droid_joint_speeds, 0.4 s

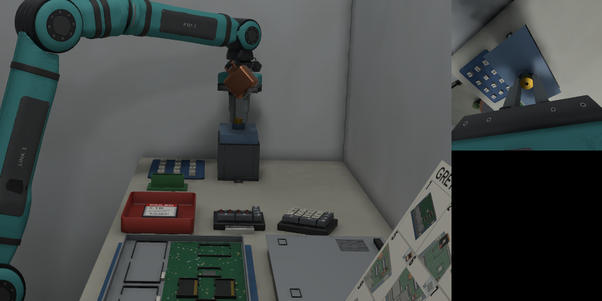R joints -26 12 87 0 82 148, 703 320 153, 0 0 -100, 86 -52 0, 24. Camera 227 -1626 501, 22 95 -21, 98 -22 2

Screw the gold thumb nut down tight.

[0.00, 0.00, 0.00, 0.00, 0.01, 0.25, 1.00]
